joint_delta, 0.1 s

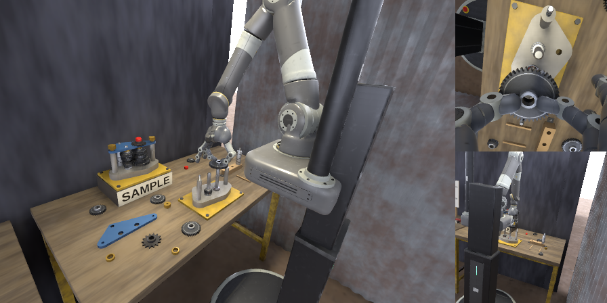R joints 20 20 22 139 -25 31 -2, 394 3 188, -5 -1 -100, 98 19 -5, 20, tips 0 -26 158, 30 95 176, 0 17 160, -30 95 176. Torso joints 872. Base. Camera -159 665 589, 56 -74 -37, -77 -63 9

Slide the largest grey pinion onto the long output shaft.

R483523482500486473526485t500517489i500501500m500475484r500500499 B500500500
